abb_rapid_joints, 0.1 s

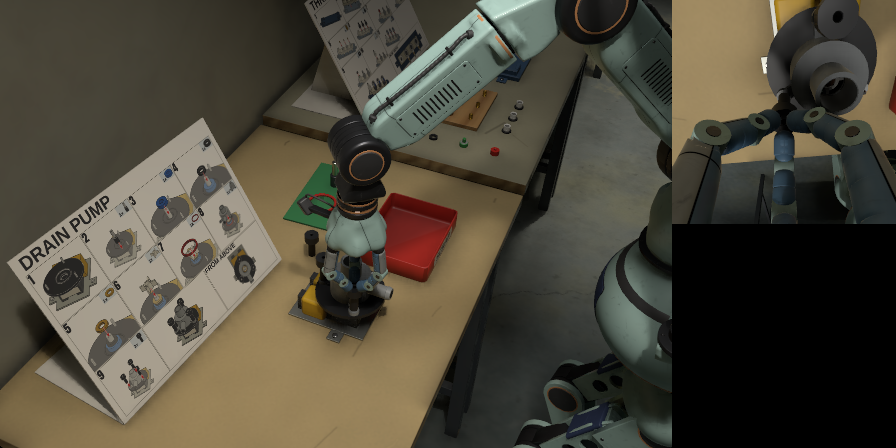R joints -45 32 93 -8 50 167, 371 375 129, 0 0 -100, -46 -89 0, 8, tips 0 -12 147, 10 5 146, -10 6 146. Torso joints 273. Base. Camera -74 1094 976, 42 -63 -65, -83 -56 1
MoveAbsJ [-44.5,31.6,92.6,-7.6,50.2,166.7], vmax, fine, tool0;
g_MoveTo 7.8;
Set_thumb [0.0,-12.1,146.7];
Set_index [10.2,5.4,145.7];
Set_middle [-10.3,6.2,145.7];
Set_torso [272.6];
Set_base [0.0,0.0,0.0];

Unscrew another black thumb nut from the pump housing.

MoveAbsJ [-44.4,32.6,92.8,-7.7,49.0,148.2], vmax, fine, tool0;
g_MoveTo 8.0;
Set_thumb [0.0,-12.4,147.4];
Set_index [10.2,5.6,147.2];
Set_middle [-11.0,5.9,147.1];
Set_base [-0.2,-0.1,0.0];
